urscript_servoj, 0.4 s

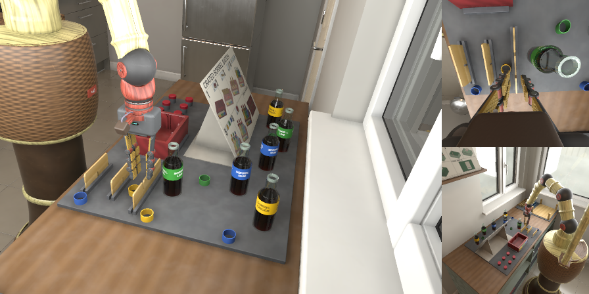R joints 36 34 37 84 0 24 -121, 494 -339 106, 1 -1 -100, 99 -10 1, 26. Torso joints 411. Base. Camera 747 -1034 649, -7 84 -53, 99 14 9
servoj([0.6350, 0.5950, 0.6404, 1.4617, 0.0063, 0.4265, -2.1105])
rq_move(204)
set_torso([0.411])
set_base([0.000, 0.000, 0.0000])

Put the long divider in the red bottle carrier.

servoj([0.6370, 0.6169, 0.6443, 1.4470, 0.0067, 0.4156, -2.1129])
set_base([0.000, 0.000, 0.0001])
